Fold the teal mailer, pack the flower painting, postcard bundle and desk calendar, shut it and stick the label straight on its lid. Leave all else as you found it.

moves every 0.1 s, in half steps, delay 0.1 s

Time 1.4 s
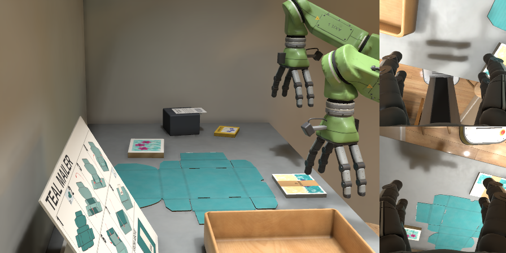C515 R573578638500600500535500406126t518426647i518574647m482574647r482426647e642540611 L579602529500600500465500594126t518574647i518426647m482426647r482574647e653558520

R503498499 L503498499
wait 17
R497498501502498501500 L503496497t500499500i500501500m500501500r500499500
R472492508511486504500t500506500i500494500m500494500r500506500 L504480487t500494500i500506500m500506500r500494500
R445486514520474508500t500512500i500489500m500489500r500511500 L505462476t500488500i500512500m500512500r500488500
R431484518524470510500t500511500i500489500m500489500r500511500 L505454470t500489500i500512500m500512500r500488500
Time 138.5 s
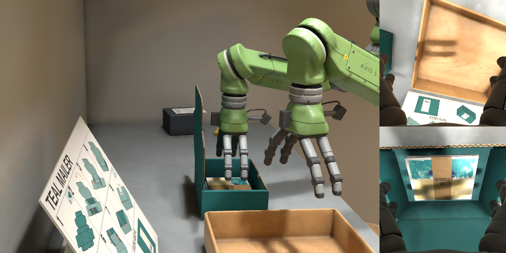C515 R524604559499600500507500400126t519412638i518588638m482588638r482412638e594550593 L551586489500600500536500407126t518589637i518412638m482411637r482589637e621549508

R507504607501506498500t500512507i500488507m500488507r500511507 Lt500489507i500511507m500512508r500487508
R508506609501506498500t500510503i500488504m500487504r500512504 Lt500491504i500511505m500513506r500487506
R508508609500506500500t500508501i500494502m500494502r500505502 Lt500492502i500513502m500513503r500488503
R508508609500506500500i500496501m500496501r500504501 Lt500493501i500512501m500513501r500489501
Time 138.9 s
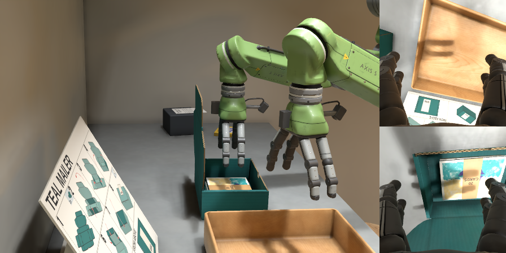C515 R525603579500600499502499400126t519426646i518575646m482574646r482426646e598552602 L551586489500600500536500407126t518576646i518424646m482423645r482576645e621549508

R508506607502506501500t500503500i500496500m500497500r500503500 Li500512500m500511500r500488500
R507506605503506499500t500494499i500493502m500493502r500506502 Lt500497500i500512500m500512500r500487500
R507508605503506499500t500504503i500481503m500481503r500519503 Lt500495500i500512500m500512500r500487500
R507506605502506501500t500501500i500498500m500499500r500501500e504514528 Lt500490500i500512500m500512500r500487500
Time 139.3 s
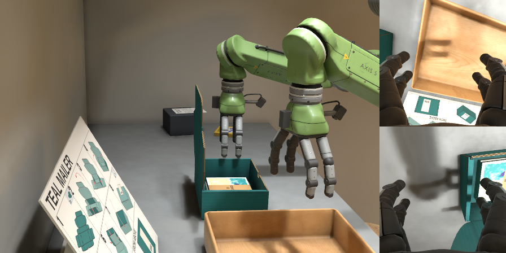C515 R526604603500600499498499400122t519430646i518568647m482568647r482431647e602554609 L551586489500600500536500407112t518568647i518440647m482439647r482561646e621549508

R508506607502508501500t500511503i500490502m500491502r500509502e501516530 Lt500489500i500512500m500512500r500487500e498500499
R508506607502508501500t500500499i500509498m500510498r500491498 Lt500490500i500512500m500512500r500487500
R507506605502506501500m500507498r500494498 Lt500491500i500512500m500512500r500487500
R509508605502506501500 Lt500491500i500512500m500512500r500488500
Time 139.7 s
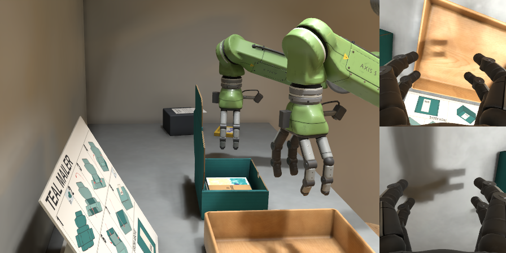C515 R527606626500600499492499400107t519436648i518559649m482560649r482439649e603556616 L551586489500600500536500407086t518556647i518454647m482454647r482546646e621549508

R507506607502506501500 Lt500490500i500512500m500512500r500488500
R507506605502506501500 Lt500490500i500512500m500512500r500488500
R507506605502506501500 Lt500490500i500505500m500511500r500494500
R509506605502508501500 Lt500489500i500505500m500505500r500495500
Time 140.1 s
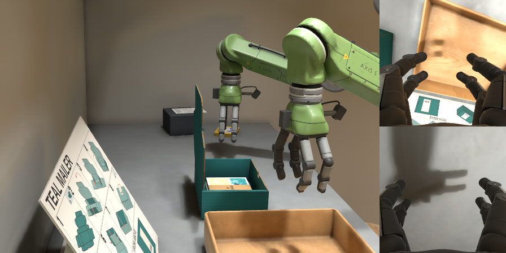C515 R529608649500600499488499401119t519432647i518567647m482568647r482432647e601557624 L551586489500600500536500407060t518545647i518468647m482467647r482531646e621549508

R507506605502506501500 Lt500488500i500504500m500504500r500497500
R507506605502506501500 Lt500488500r500497500
R507504605502506501500 Lt500496499i500507499m500507499r500493499
R507504605502506501500 Lt500489496i500519494m500519494r500481494
